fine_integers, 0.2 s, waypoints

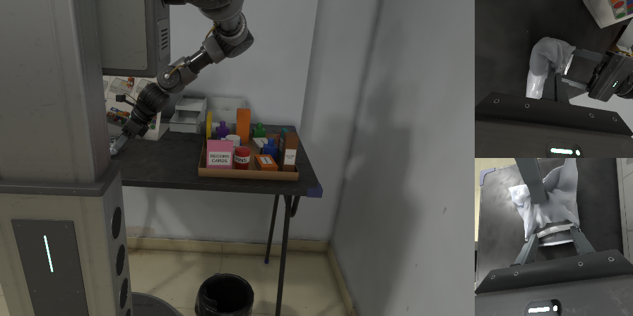R 391 45 747, -5 62 -78, 100 8 0, 62. L 378 113 779, 4 -61 -79, 6 -79 62, 2. Base. Camera -674 -302 1193, 91 -5 -41, -2 -100 6
39074,4509,74743,-17553,-18954,-6092,6241,37810,11283,77853,24764,879,275,174,0,0,0

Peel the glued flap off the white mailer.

39163,4285,74594,-17679,-19002,-6086,9651,37752,11485,77878,24794,879,251,22,-7,0,2
